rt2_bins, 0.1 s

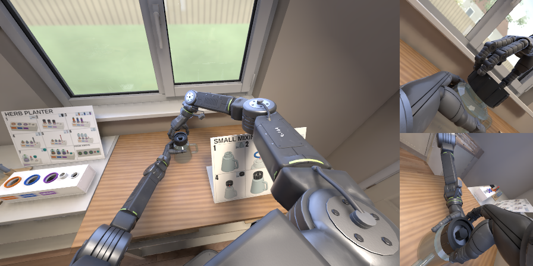R 600 -194 962, -1 0 -100, 0 100 0, 70, tips 13 -2 104, 20 80 105, 5 80 105, -8 34 55, -18 32 50. L 602 -193 894, 1 -100 -7, -100 -1 -1, 81, tips 13 10 103, 18 -83 105, 3 -85 106, -10 -86 103, -23 -88 86. Base. Head -29 43. Camera 126 -42 1433, 64 -36 -68, -49 -87 0

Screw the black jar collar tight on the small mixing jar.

0 128 128 127 128 127 125 84 128 128 128 128 128 128 128 129 128 128 128 128 128 128 128 128 128 128 128 128 128 46 128 128 128 128 128 128 128 128 128 128 128 128 128 128 128 128 128 128 128 128
